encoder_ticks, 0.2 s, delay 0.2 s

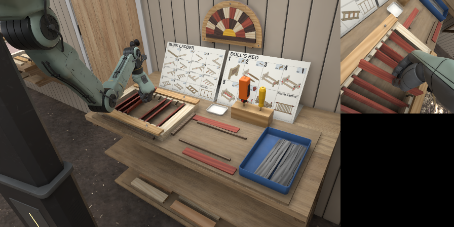R joints -7 24 83 -9 -111 110, 628 63 927, 11 45 -89, -24 -85 -46, 4, tips 19 44 149, 31 65 150, 8 68 150, -13 51 67. Torso joints 767. Camera -413 -659 1642, 73 40 -56, 41 -91 -12
1964,2319,2994,1946,788,3296,4,19,44,149,31,65,150,8,68,150,-13,51,67,767

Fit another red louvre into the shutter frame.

1977,2318,2991,1979,787,3332,0,20,52,146,30,61,148,8,65,149,-13,51,67,767
